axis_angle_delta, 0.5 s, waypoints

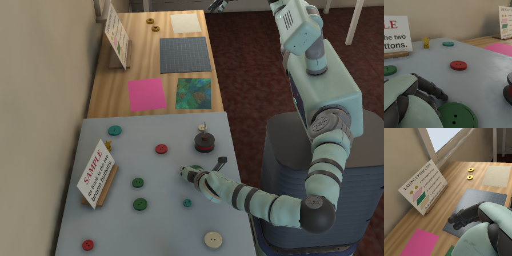R 402 -344 327, 74 41 -54, 24 -90 -36, 81, tips 13 -10 103, 18 89 104, 3 90 105. L 518 184 10, -24 -68 -69, -94 33 0, 49, tips 13 3 104, 13 -82 105, 5 -36 62. Base. Camera 579 1051 994, -4 -74 -67, -100 7 -1

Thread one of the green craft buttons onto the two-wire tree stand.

right position: 0.0 0.0 0.0
left position: 0.0 0.0 0.0; gripper: 2.2; thumb: 0.0 -1.7 0.0; index: 0.1 1.6 0.0; middle: 0.0 0.0 -0.2
base: 0.0 0.0 0.0
